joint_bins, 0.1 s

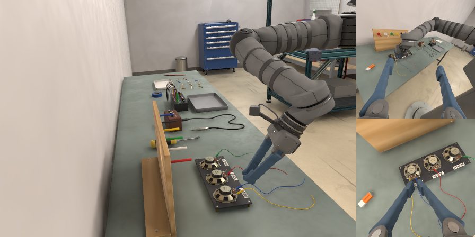R joints 88 33 -106 107 -161 111 85, 574 -211 74, 39 -37 -84, -69 -73 0, 8. L joints 20 35 -3 136 -109 89 -43, 392 79 296, 16 -94 -29, -97 -20 11, 124. Camera 1100 206 505, -55 -75 -37, -79 61 -6

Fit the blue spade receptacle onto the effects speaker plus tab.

130 127 125 128 131 126 130 18 128 128 128 128 128 128 128 255
